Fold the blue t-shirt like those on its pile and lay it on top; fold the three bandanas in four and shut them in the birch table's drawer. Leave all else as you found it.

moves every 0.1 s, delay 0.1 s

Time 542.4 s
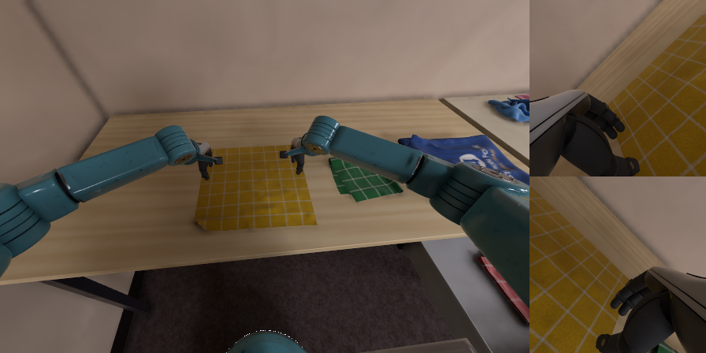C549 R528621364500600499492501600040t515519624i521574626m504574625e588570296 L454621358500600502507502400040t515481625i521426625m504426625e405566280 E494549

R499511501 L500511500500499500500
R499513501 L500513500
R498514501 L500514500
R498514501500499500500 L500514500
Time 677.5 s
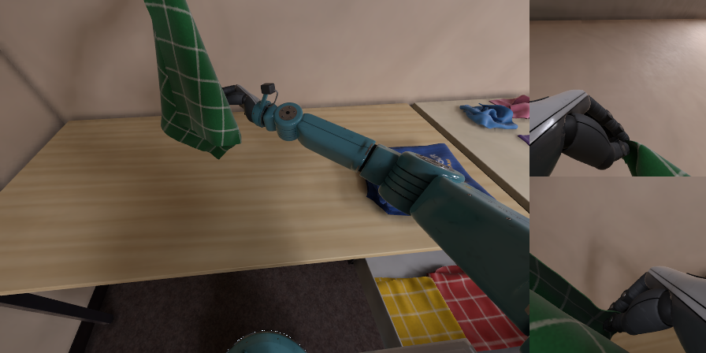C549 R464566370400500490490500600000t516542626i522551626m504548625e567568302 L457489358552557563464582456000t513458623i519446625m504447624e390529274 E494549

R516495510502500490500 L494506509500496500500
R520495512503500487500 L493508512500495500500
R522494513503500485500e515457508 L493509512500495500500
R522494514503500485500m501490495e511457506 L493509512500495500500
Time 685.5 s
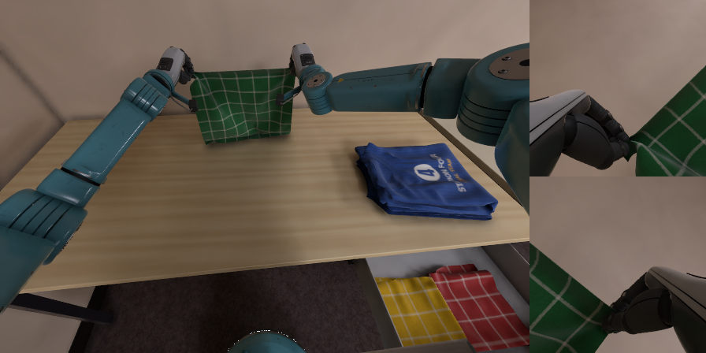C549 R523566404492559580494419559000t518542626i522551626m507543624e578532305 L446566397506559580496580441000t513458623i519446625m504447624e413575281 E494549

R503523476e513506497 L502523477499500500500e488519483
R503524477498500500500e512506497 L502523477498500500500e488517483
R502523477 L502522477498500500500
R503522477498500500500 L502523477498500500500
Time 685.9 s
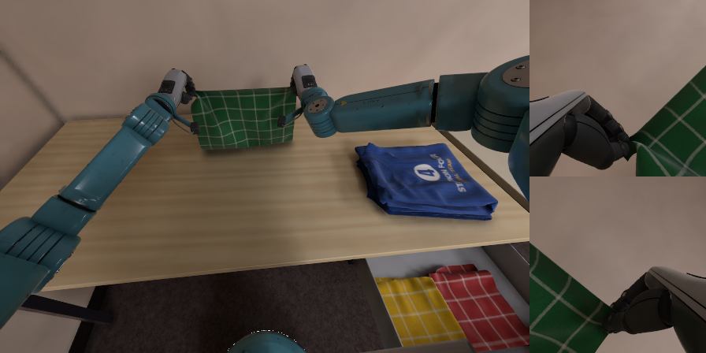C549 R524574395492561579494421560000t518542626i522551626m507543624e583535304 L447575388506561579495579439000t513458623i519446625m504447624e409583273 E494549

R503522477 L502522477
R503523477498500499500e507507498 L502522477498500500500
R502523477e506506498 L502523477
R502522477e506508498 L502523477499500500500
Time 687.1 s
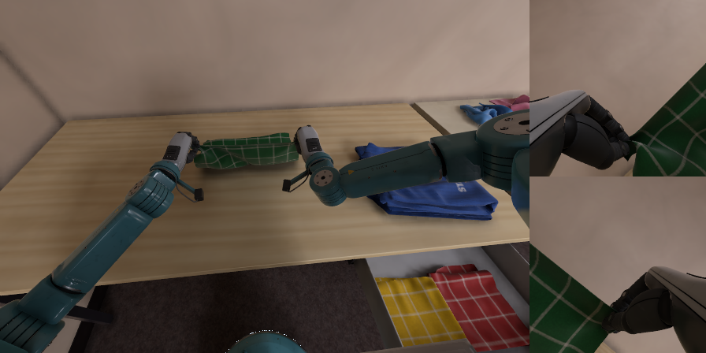C549 R527603364493567574493425566000t518542626i522552626m507543623e593550300 L450604357506567574495574433000t513458623i519446625m504447624e405601246 E494549

R503522476498500500500e503512496 L502521476498500500500
R502521476498500500500e507520493 L502521476498500500500e499507477
R503521476498500500500 L503521476498500500500e499507478
R503521476498500500500 L503522476498499501500e500507477
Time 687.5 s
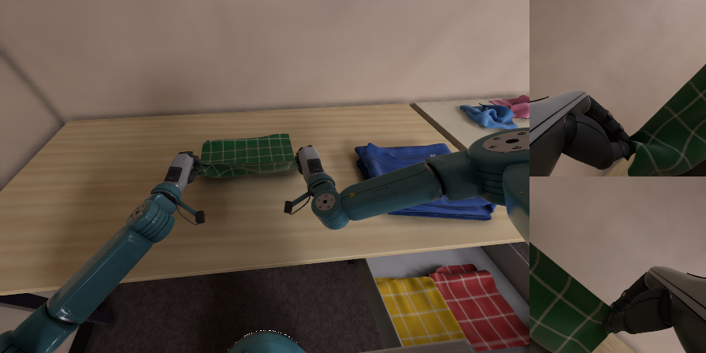C549 R528611355493568573493427568000t518542626i522552626m507543623e594557297 L451611348506569573495573432000t513458623i519446625m504447624e405605237 E494549

R502521476498500500500 L502521476498499501500e502506476
R502521475498500499500 L502521475498500500500
R503519474498500499500 L502518474498500500500
R503516473497500500500e508519489 L502516473497500500500
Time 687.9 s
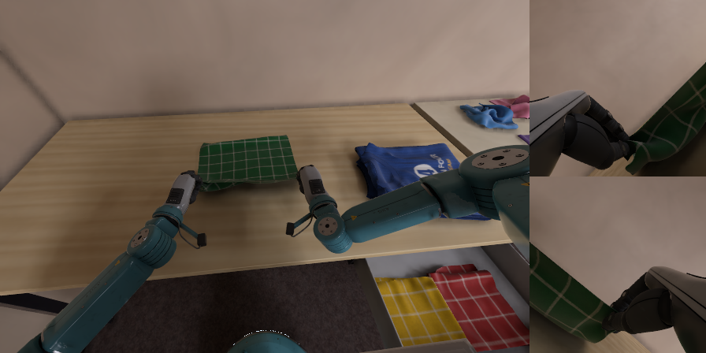C549 R529621343493571570493429570000t518542626i522552626m507543623e595563295 L452621336505571570495571429000t513458623i519446625m504447624e406607226 E494549

R503512472496500500500e510517488 L502513472496500500500
R503511471496500499500e507512491 L503512471496500500500
R502515475495500499500e502509494 L502515475495500501500
R502521481494500499500e503513492 L502520481494500501500
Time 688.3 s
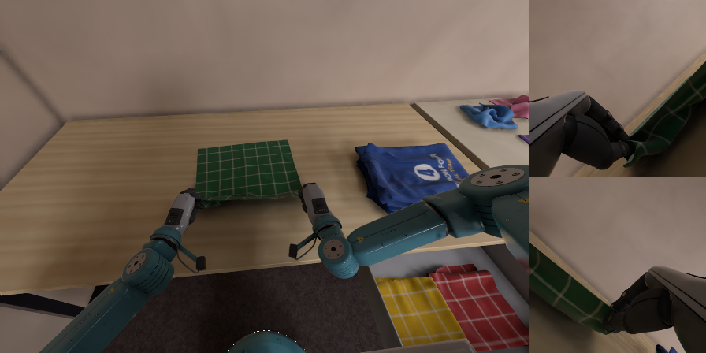C549 R530627332494575565493434575000t518542626i522552626m507543623e597570292 L453627325505575566494566425000t513458623i519446625m504447624e405607217 E494549

R501520488495500500500e504515490 L501520488494500501500
R501516492496500500500e504511492 L501517492495500500500
R501509496 L500509496
hold
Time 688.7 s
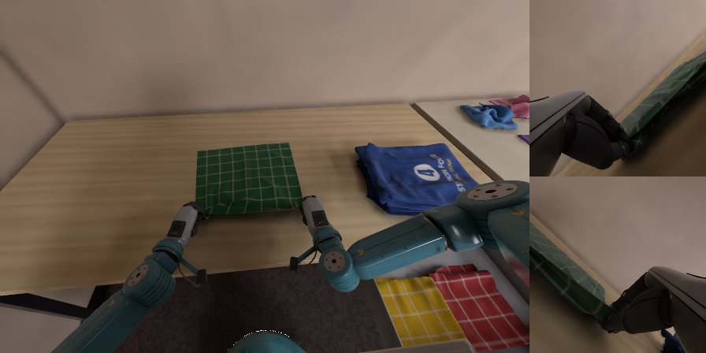C549 R530633329494578562492438578000t518542626i522552626m507543623e598574288 L453633321505579562494562422000t513458623i519446625m504447624e405607215 E494549

hold
hold
R501500498 L500500497500501500500
R501500496 L500500493501502500500
R502500493501500500500 L500501488501504500500
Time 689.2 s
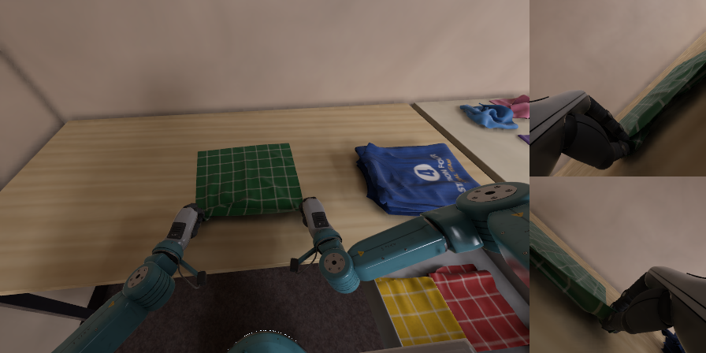C549 R531633327494578562492438578000t518542626i522552626m507543623e598575288 L454633319506578562492562422000t513458623i519446625m504447624e404606213 E494549

R502500492502500500500 L500501485501505500500
R502501491503500500500 L499501484501506500500
R502501491e503508493 L500501484501506500500
R502501491502500500500e505509491 L500502484501506500500
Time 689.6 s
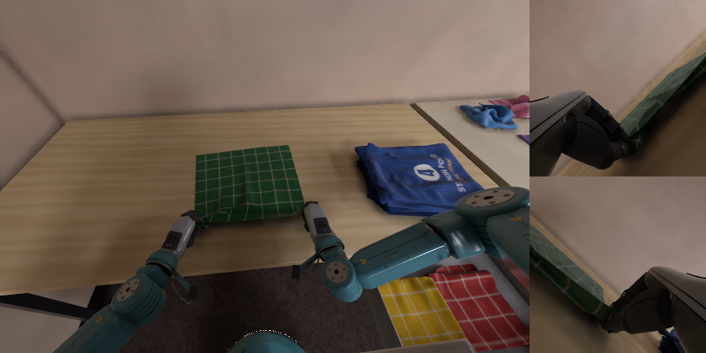C549 R531633324494576564493435576000t518542626i522552626m507543623e599577286 L454633314511578562486563424000t513458623i519446625m504447624e401603208 E494549

R502501491502500500500e504508491 L500501485501506500500
R502501493502500500500 L499500487501505500500
R502501495502500500500 L500501491501503500500
L500501495
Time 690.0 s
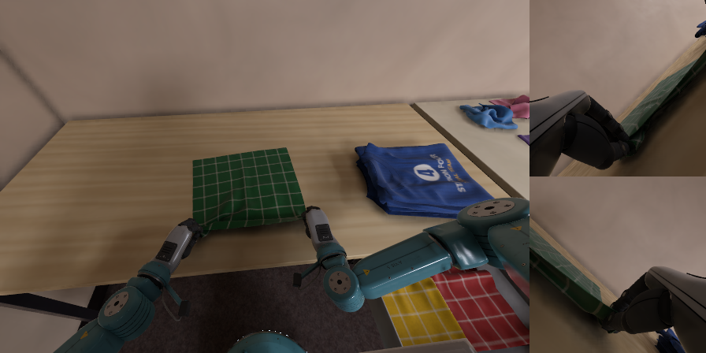C549 R532633321494574567493433574000t518542626i522551626m507543623e600580284 L454634308516577562481564426000t513458623i519446625m505447624e399601203 E494549

hold
R500500500
hold
L499500500500500500500
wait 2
L499499500499500500500t505481492i500516494m500506497
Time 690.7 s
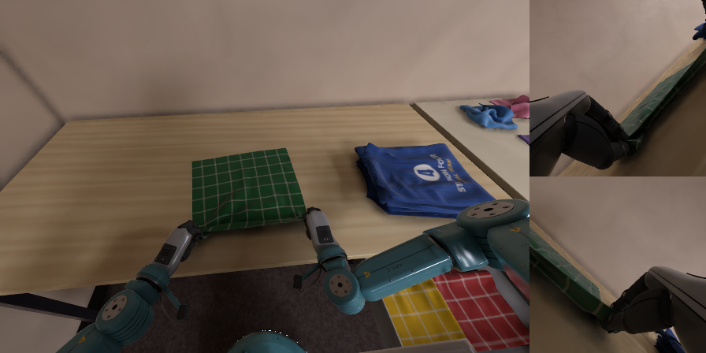C549 R532633321494574567493433574000t518542626i522551626m507543623e600580284 L454634308516576563481564426000t513458623i519446625m505447624e399601202 E494549

L498497500497500500500t503491497i501508497m500502499
L498494499496499501500t502507501i502495500m500492501
L498492498495499501500t502506502i502496500m500496501
L498491496495498501500t502512501i501490500m500490500
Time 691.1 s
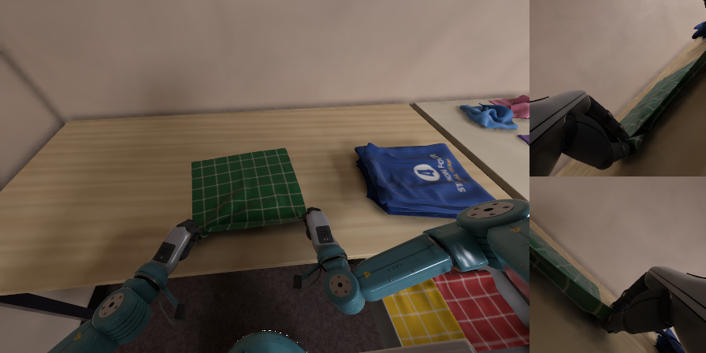C549 R532633321494574567493433574000t518542626i522551626m507543623e600580284 L454632307515579559481561423002t514460623i521444625m504443625e394598206 E494549

L498491496495497502500t501506501i500496500m500497500
L498491498495497502500t500508500i500493500m500493500
R500499499 L499491499495497501500t500502500i500498500m500498500
L499490500494497500500t500507500i500493500m500493500
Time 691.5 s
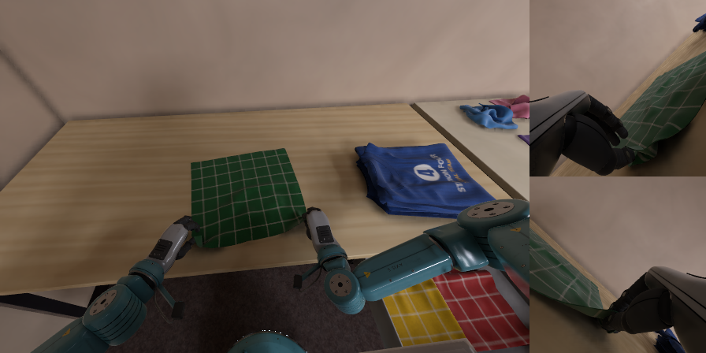C549 R532633321494574567493433574000t518542626i522551626m507543623e600580284 L453628306511583554483555418018t515470624i521437625m504436625e391596209 E494549

R500499499 L499491500494497501500t500502500i500498500m500498500
R500499499 L498491501495496501500t500507500i500493500m500493500e496498513
R500499498 L499491501495496501500t500503500i500498500m500498500e497500513
R500499498 L499490501495496501500t500507500i500494500m500494500
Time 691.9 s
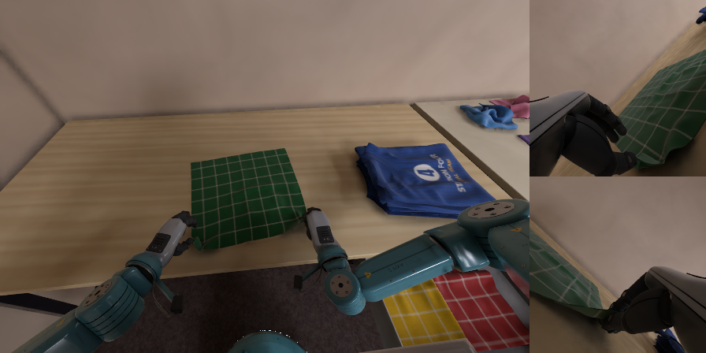C549 R532633321494574567493433574000t518542626i522551626m507543623e600580283 L452625306508587548487548413029t515475624i521431625m504431625e389595214 E494549

R500499499e504502496 L499491500494497501500t500503500i500498500m500498500
R500498499 L499490500494497501500t500505500i500495500m500496500
L498491501495497501500t500502500i500498500
R500499499 L499493501496497500500t500503500i500497500m500497500
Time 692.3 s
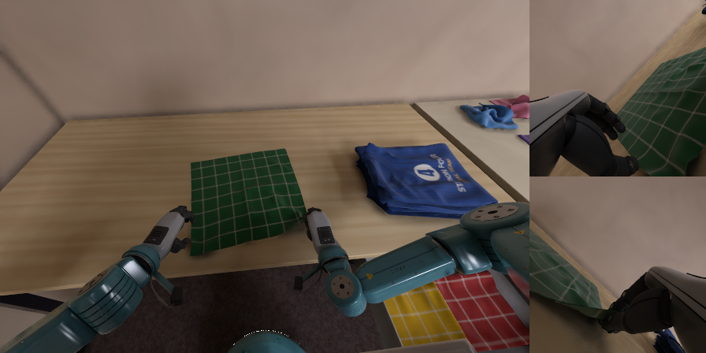C549 R532632320494574567493433574000t518542626i522551626m507543623e601580282 L451621306504591541490541409038t515480624i521427625m504427625e390596219 E494549

L499495500497498500500
hold
L500499500
hold
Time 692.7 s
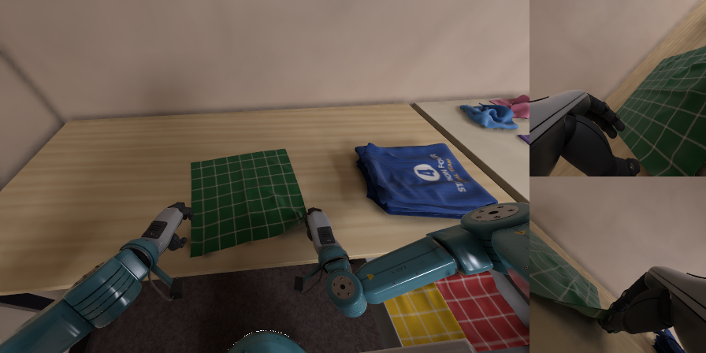C549 R532632320494574567493433574000t518542626i522551626m507543623e601580282 L451619306503593538493538408042t515482624i521425625m504424625e390596220 E494549

hold
R503498498499500500500t501531486m498495497 L500499504498498500500
R507495496497500500500t500525490i497483492m498497498 L500497509496497500500
R514491495493500500500t498507496i499495497m499507501 L500497514495496501500
R517487496490500499500t497503499i499497499m500507503 L500498516495496501500
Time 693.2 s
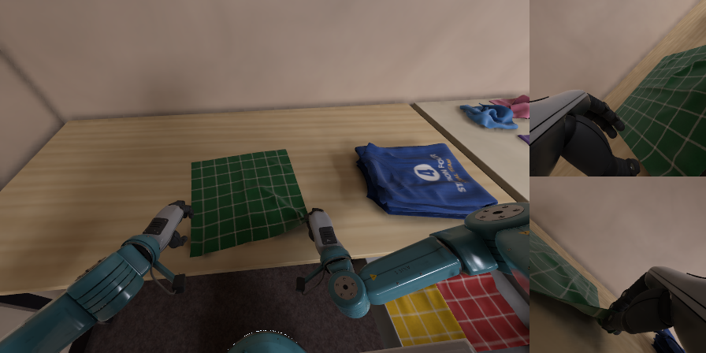C549 R535630318494577563493437577000t519543626i524553626m504544623e605577281 L451618309502594533496534406042t515482624i521424625m504424625e393598225 E494549

R512484503488500499500t496495498i498503499m500512502 L501499517494496500500
R503482511487500499500t496498499i498500499m500508502 L500500518494496500500
R499481516487500499500t497493498i498506498m501513501e506474509 L500501519495495500500
R498482517488500499500t498497499i499502499m500503500 L500501519495495500500
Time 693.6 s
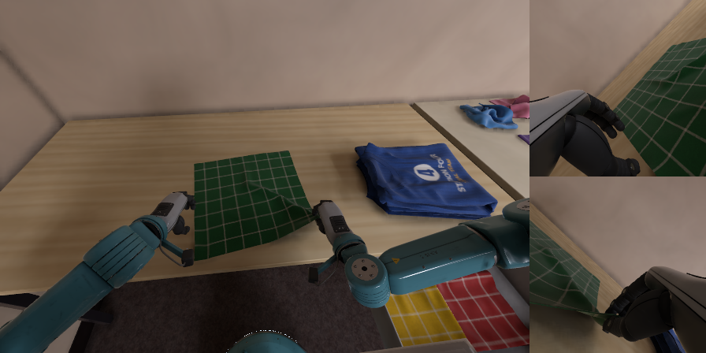C549 R538624320495586550492450586000t515539624i521554626m504555625e611567282 L451618315500596526501526404042t515482624i521424625m504424625e398601235 E494549

R496485519488500498500t500493500i500506500m500505500 L500502518495496500500
R494489521489499498500t501490501i500509501m500507500 L499503518495496500500
R489494525489499499500t501486501i500514501m500513500 L499504518495496500500
R487500528490499500500t501486500i500515500m500513499 L500505518496495499500
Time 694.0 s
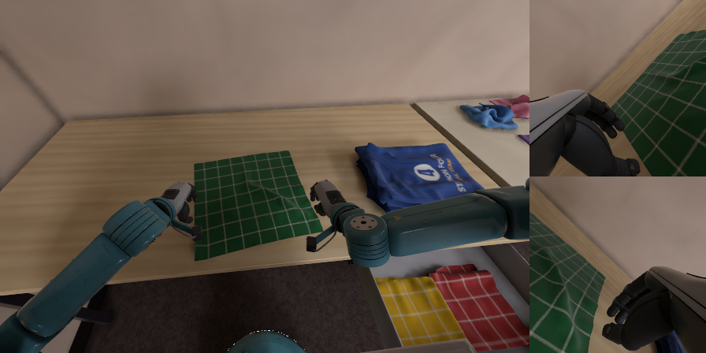C549 R536619328497594535490465593017t515530624i521563625m504563626e610560286 L451619322498598519507519402042t515482624i521424625m504424625e403602243 E494549

R485503530490499499500m500510500e483489517 L500506517496495499500
R485504530491499499500e480489518 L500506517495496500500
R485503530491499499500 L499505517495496500500
R486504530491499499500 L500506517496496499500
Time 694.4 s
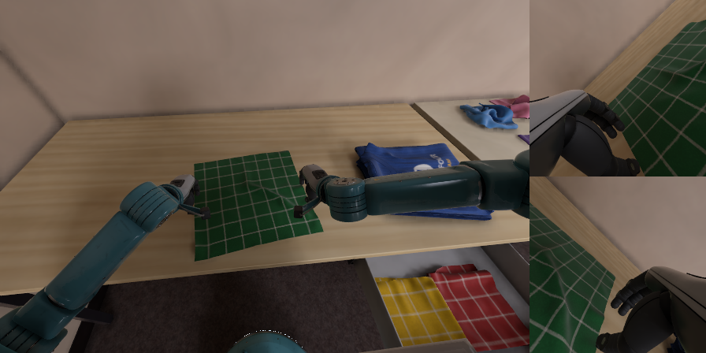C549 R530621340498598521488479597041t515519624i521575625m504575625e602556294 L451622329498599512514512402042t515482624i521424625m504424625e408602250 E494549

R486506529491498499500 L500507517496496499500
R486510527492498499500 L500509518496496499500
R487514525493498499500 L500512518496497499500
R488517523494498499500 L500514517497497500500
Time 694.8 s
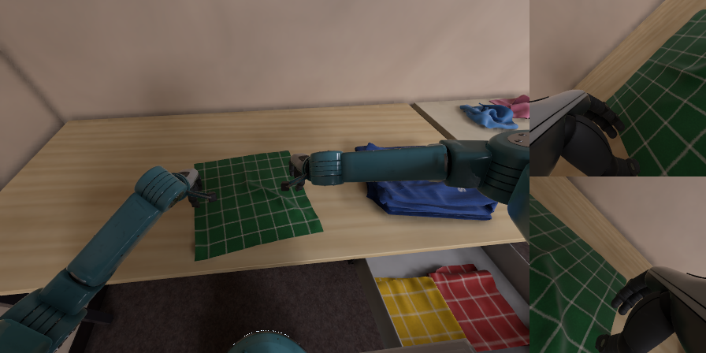C549 R524624351499600508486492599042t515519624i521576625m504575626e592555299 L451625337499600505519505402042t515482624i521424625m504424625e413601255 E494549

R491516518495498500500e480502508 L500513514498497500500
R493512513496499500500 L500509510
R497506507 L500505505
L500501501500500500500
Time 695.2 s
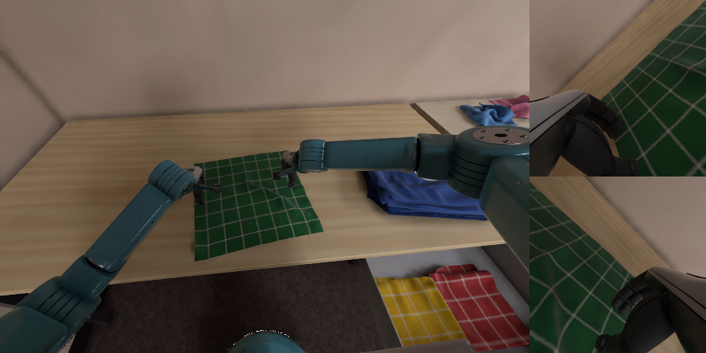C549 R520630358500600501484499599042t515519624i521576625m504575626e585556301 L450630342499600502522503403042t515482624i521424625m504424625e416601258 E494549

L500500500
hold
hold
R501502499500499500500 L501501499
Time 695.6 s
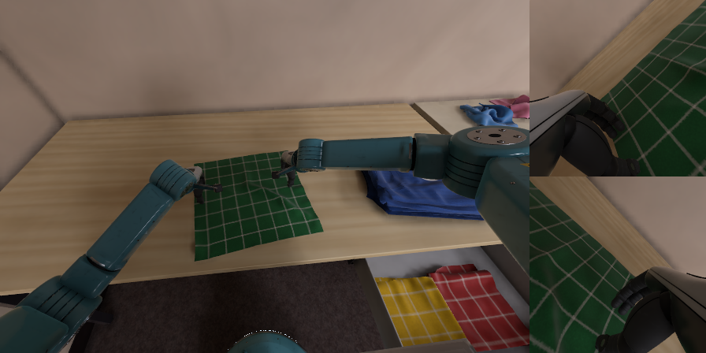C549 R520630358500600501484499599042t515519624i521576625m504575626e586556301 L451630342499600502522502403042t515482624i521424625m504424625e416601258 E494549

R502503498 L502502497
R503504496500499500500 L504504495
R503505495500499500500 L505506494e498501497
R504507495500499500500 L505507493e498501497
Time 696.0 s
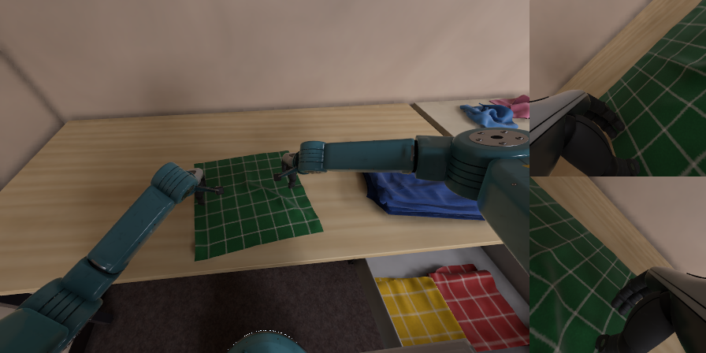C549 R521632356500600501482499598042t515519624i521576625m504575626e587557301 L452632340499600502522503403042t515482624i521424625m504424625e416601257 E494549

R504507495500499500500 L504506494500501500500e499503496
R503507496500499500500 L503507495
R502507498 L502508497
R501507499 L501507498
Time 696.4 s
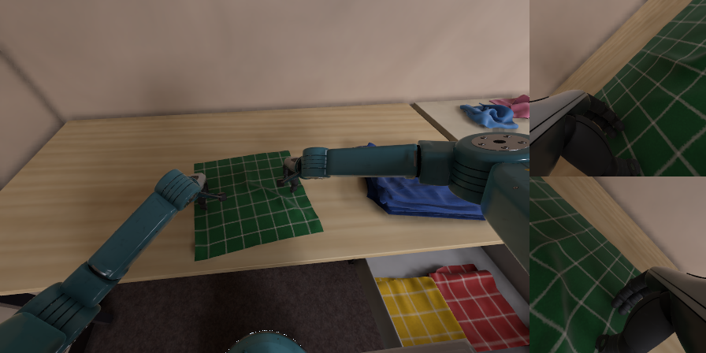C549 R523635355500600501481499598042t515519624i521576625m504575626e588558300 L453635338499600502522503402042t515482624i521424625m504424625e416602255 E494549

R500506500 L501506499
hold
L500504500
Lt501501501
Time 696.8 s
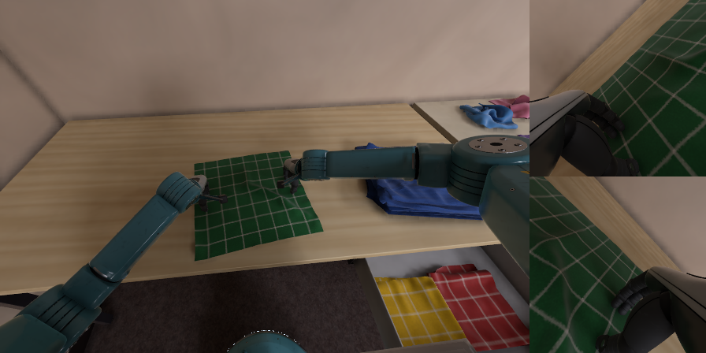C549 R523635355500600501481499598042t515518624i521576625m504575625e588559300 L454635338499600503522503402042t514481624i521424625m504424625e416602255 E494549

Lt502500501
Rt500500501 Lt502500501
Rt500501500 Lt501499500
Rt501507499i500496499m500497499 Lt501494499i500503500m500502500
Rt501513498i500492499m500495499 Lt502489498i499506499m500504499
Rt501516498i500491499m500494499 Lt502484497i499509499m500505499
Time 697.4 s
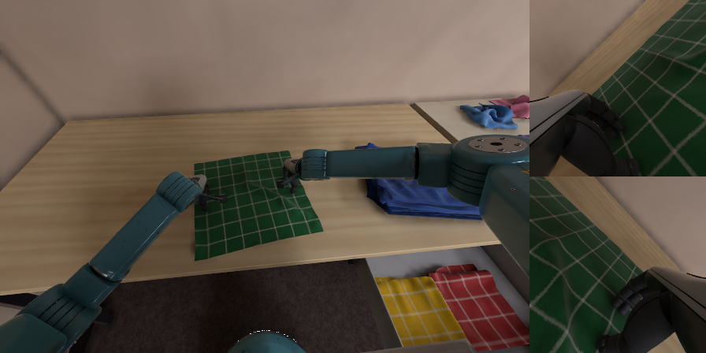C549 R523635355500600501481499598038t515521624i521573625m504574625e588559300 L454635338499600502522502402040t514480624i521426625m504425625e416602255 E494549

R500503500t501512498i500493499 Lt502487498m500504499
Rt500505499m500496500 Lt500507502i500497501m500499501
Rt500499500i500499500 Li501494501
Rt500496502i500501501 Lt499513502i501493501m500497501
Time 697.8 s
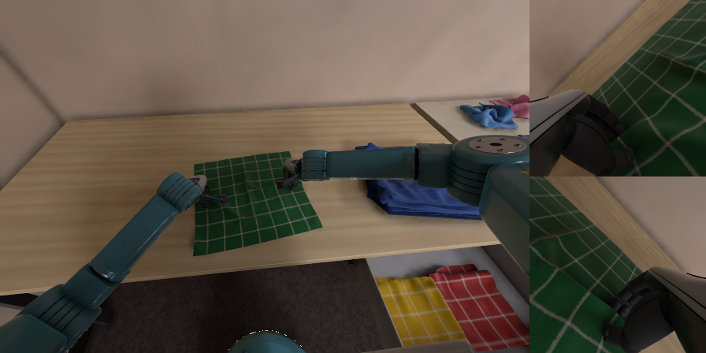C549 R523636355500600501481499598018t516534622i521565624m504568624e588559300 L454636338499600503522503402026t516470623i521431625m504428625e416602255 E494549

Rt500496502 L500504499499500500500t499511501i500497500m500499500
Rt500496502i500502501m500500501 L500504499t500507501i500502500m500502500
Rt500494501i500502501m500502501 Lt500502501i500501500m500501500
Rt500491501i500504501m500503501 Lt501495500i500503500m500502500
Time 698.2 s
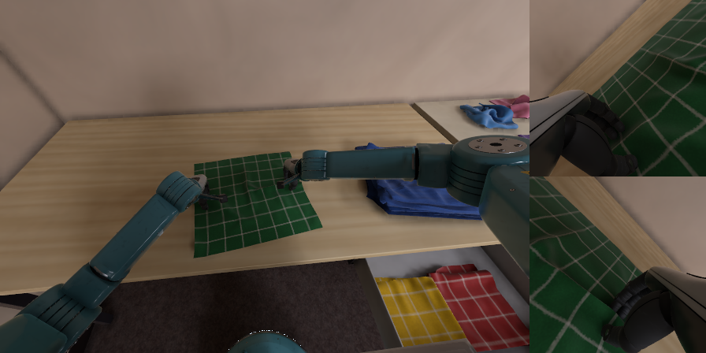C549 R522636355500600501481499598020t516532623i521567625m504567625e588559300 L454635338500600502522502402035t515477624i521427625m504428625e416602255 E494549

Lt501490498i500505499m500502499
Rt499492501i501504500m500503500 Lt500501500i500502500m500501500
Rt499493501
Rt500501501i500498500m500499500 Lt500503501
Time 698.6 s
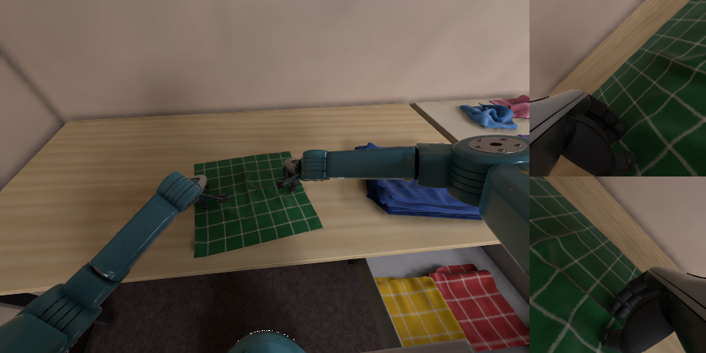C549 R522635355500600501481499598029t515526624i521570625m504570625e588559300 L454636338500600502522502402027t515472623i521431625m504429625e416602255 E494549

Rt500506499i500494499m500497499 Lt500497500i500503500m500501500
Rt501511498i499491498m500495499 Lt501490498i500507499m500503499
Rt501512497i500492498m500496499 Lt501487497i500509498m500505499
Rt501513496i500492498m500496499 Lt502483495i499511497m500507498
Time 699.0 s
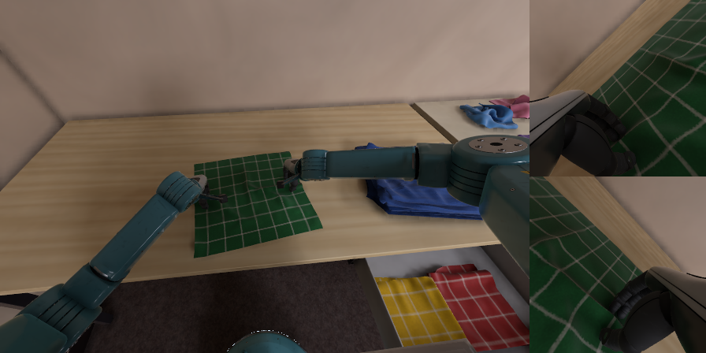C549 R522636355500600501481499598018t516532623i521564624m504567624e588559300 L454636338500600502522502402021t515468623i521434625m504431625e416603255 E494549

Rm500496499 Lt501489497
Rt500504499i500497500m500497500 Lt500496499i500504499m500503500
Rt500499502i500500501m500499501 Lt498517505i501491503m500497503
Rt500502500i500498500m500498500 Lt498513504i501492502m500496502
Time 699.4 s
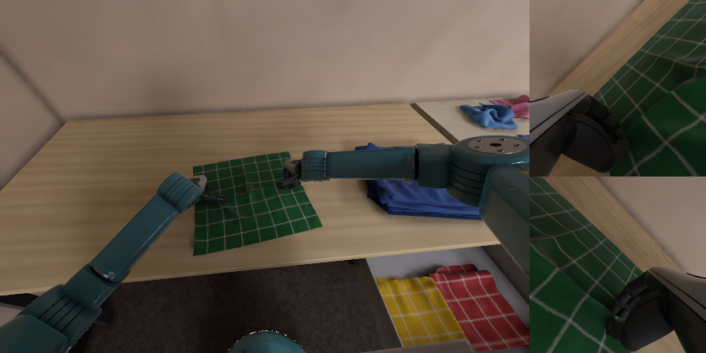C549 R523636355500600501481499598004t516541620i521558623m504563623e588559300 L454636338499600502522502402003t516457620i521442623m504437623e416603255 E494549

Rt500502500m500498500 Lt499505502i500497501m500498501
Rt500501500i500499500m500498500 Lt501495499i500504499m500501499
Rt500497502i500501501m500500501 Lt501493498i500506499m500502499
Rt500501500i500499500m500499500 Lt501488497i500508498m500504499
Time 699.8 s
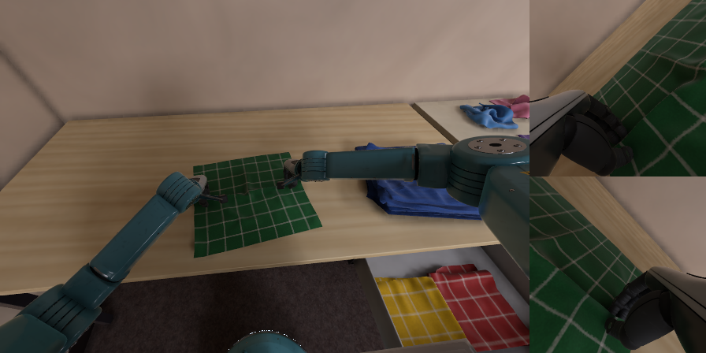C549 R523636355500600501481499598003t516541621i521557623m504561623e588559300 L454636338500600502522502402011t516463622i521438624m504436624e416603255 E494549

Ri500498500m500498501 Lt501487496i499509498m500505499
Rt500501500i500499500 Li499507498
Rt500506498i500496499m500497500 Lt501487495i499510497m500505499
Rt501509497i499494498m500496499 Lm500505499
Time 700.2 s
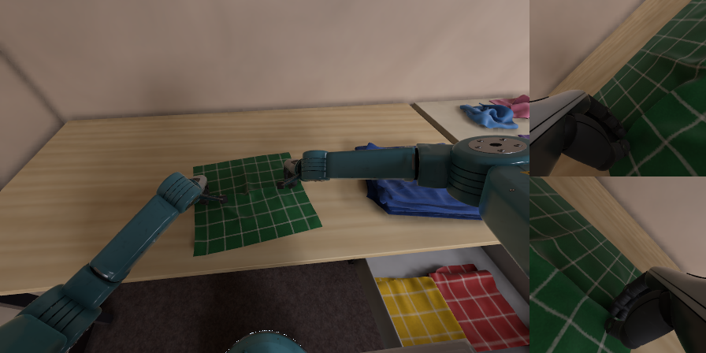C549 R523636355500600501481499598001t516541622i521556623m504558624e588559300 L454636338500600502522502402000t516456621i520443623m504440623e416603255 E494549

Rt502516493i499489496m500494498 Lt502485493i500512496m500506498
Rt502517493i499488496 Lt502484492i500513495m500506498
Rt502518492i500487495m500495498 Lt502483492m500506498
Rt502519492m500494498 Li499513495
Ri499486495
Rt502519491 Li499514495m501506498
Rt502520491i498486494m500493497 Lt502482492
Ri499486494 Lm501507498
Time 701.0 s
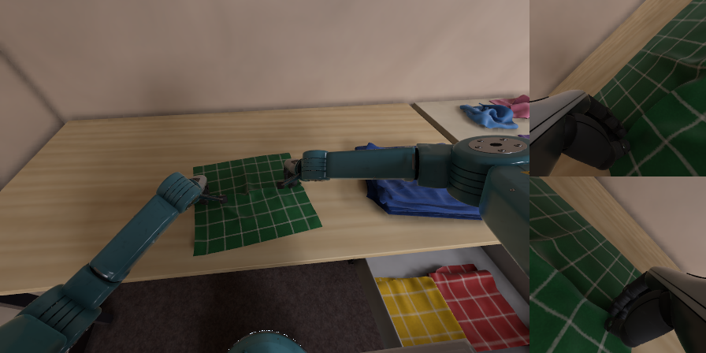C549 R522636355500600501481499598000t516541622i521555624m504556624e588559300 L454636338499600503522503402000t516456622i522444624m504441624e416603255 E494549

Lm500507497
Ri500485494 Lt502481491i498514494
Lm500507497
Rt502521491
hold
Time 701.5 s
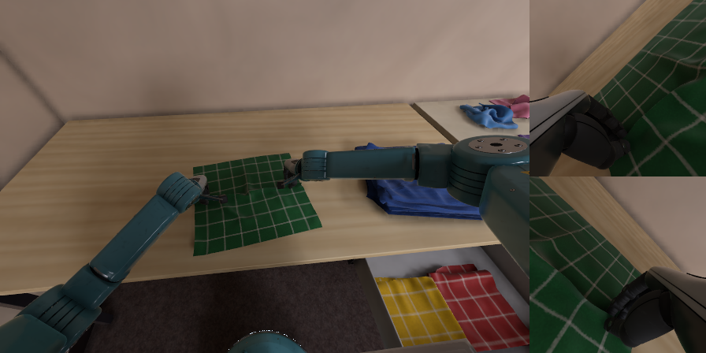C549 R523636355500600501481499598000t516541622i523555624m504556624e588559300 L454636338500600503522503402000t516456622i520444624m504442624e416603255 E494549

Rm501493497
hold
Rt502522490m501492497
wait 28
R500502500 L499502500
R500497500 L499497500
R500491500 L499491500
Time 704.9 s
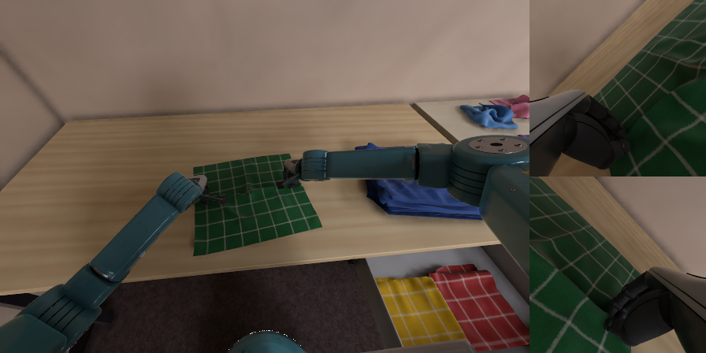C549 R523635355500600501481499598000t516542623i523555625m505555624e588559300 L454635338499600502522502402000t516456622i520443624m504442624e416602255 E494549

R501482501501500500500i497484493 L499482502501500500500i500515494
R502477501502500500500 L499477503502500500500
R502474501503500501500m500493497e508485499 L499475503502501501500
R502474501503500501500 L499474503502501501500t502480491
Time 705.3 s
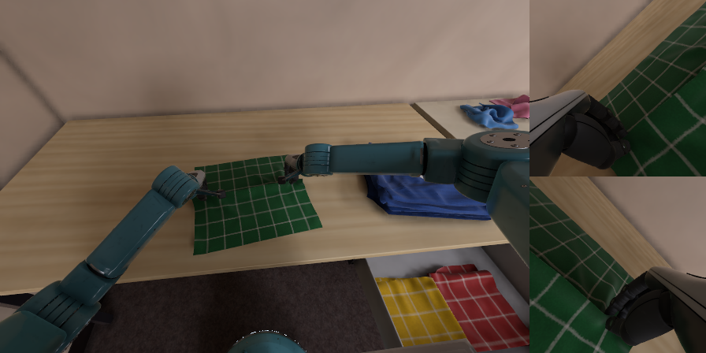C549 R523628355499600503481497598000t515543622i523554625m505555624e591555299 L453628339499600504521504402000t517457622i522444624m504442624e415601257 E494549

R502474502503500500500 L499474504502501501500m500507497
R502476503503501500500 L499475505503501501500
R501476505504501501500 L499476509504501500500
R500477506504501501500 L499477511504501500500
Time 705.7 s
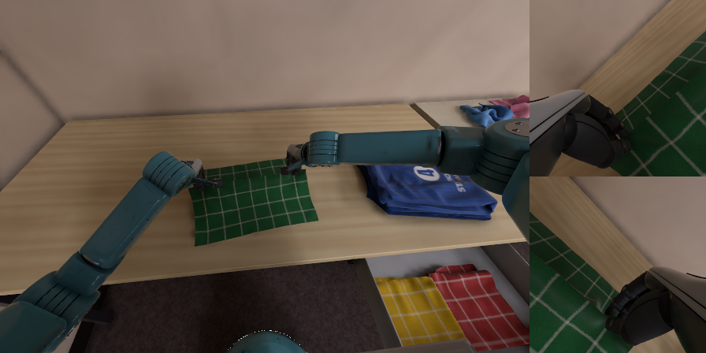C549 R524616357498600509482491598000t515543622i523554625m504555624e594550299 L453616341498600509520509402000t517456622i522444624m504442624e415598261 E494549

R500478508504501500500 L499478512504502501500m501507497
R501478508503501500500e501488501 L499478512504502501500
R501478508504501501500e501488501 L499478512504502501500
R500477508504501501500 L499477512504501501500m500507497
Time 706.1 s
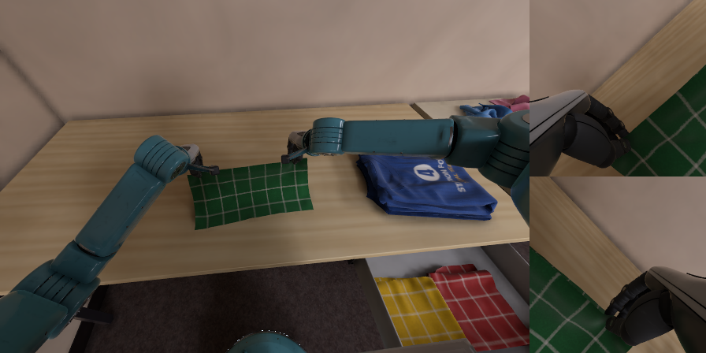C549 R524608360498599513483487598000t515543622i523554625m504555624e595546299 L452608346498599514517514403000t517456622i522444624m504443624e415595265 E494549

R500477508504501501500 L499478512504501500500
R500478508504501501500 L498478512504501500500e498489511
R500480509504501500500 L498479514504502501500i498515494
R500482512504501500500 L498482516504502501500t502480491
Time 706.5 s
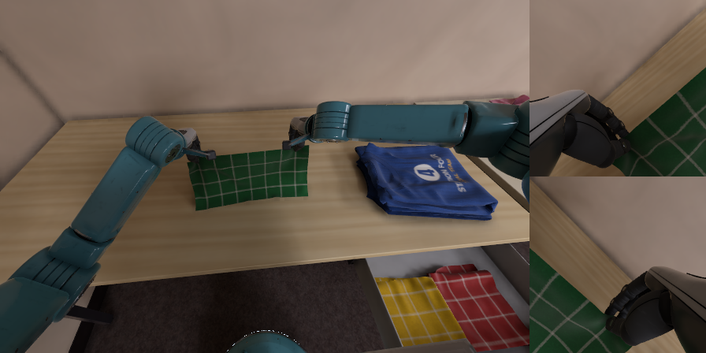C549 R524597364497598520485480597000t515543622i523554624m504554624e595543299 L452597352497598520515520403000t517456622i523444624m504445623e415590270 E494549

R499484515504501500500 L498485519504502500500
R499487516504502501500 L498486521504501500500
R499488517504502501500 L498487522504501501500t501479490i497516493m501505498
R499488517504501501500 L498487522504501501500
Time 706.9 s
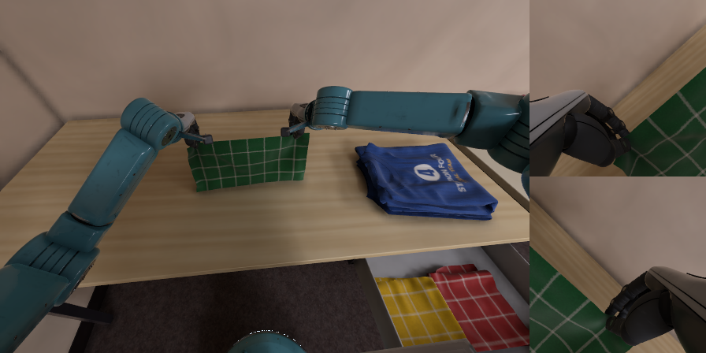C549 R524592370497597525487475596000t515543622i523554624m504554624e593541300 L451592360497597525513525404000t517456623i523444625m504446623e416586274 E494549

R499487517504501500500e493493503 L498487522504502500500
R499487517504502500500 L498487521504502500500m500505498
R499487517504502500500 L498488521504501500500
R499488517504501501500 L498488521504501501500
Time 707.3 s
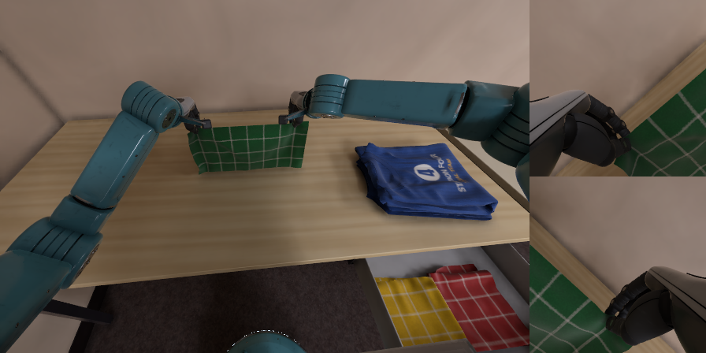C549 R523586378497595531490469595000t515544622i523554624m504554624e590539302 L450586370497595530510530405000t517456623i524445625m504447623e418582279 E494549

R499490514503501501500 L499490517504501501500
R499492510502501500500 L499492512503501500500
L499496507
R500499502501500500500 L500498502501500500500
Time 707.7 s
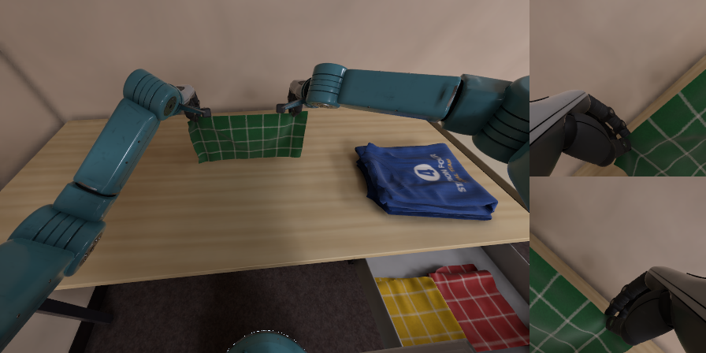C549 R523582383497594534491466594000t515543622i523554624m504554624e587538302 L450583376497594534509534406000t517456623i524445625m504447623e419579281 E494549

L500500500
hold
R500500499
hold
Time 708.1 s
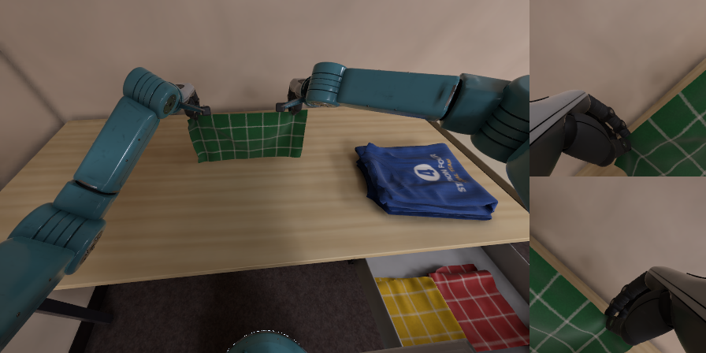C549 R523582383497594534491466593000t515543622i523554624m504554624e588539302 L450583376497594534509534407000t517456623i524445625m504447623e419579281 E494549

hold
hold
hold
hold
